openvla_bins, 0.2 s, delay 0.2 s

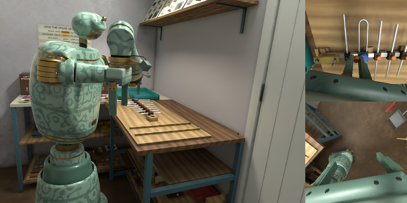R -105 15 654, -6 97 23, -14 22 -97, 110. L -115 -72 1672, -5 97 23, 12 23 -96, 15. Base. Camera 440, 6 -97 -23

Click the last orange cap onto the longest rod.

128 128 128 128 128 128 255 122 130 134 128 128 128 0 128 128 128
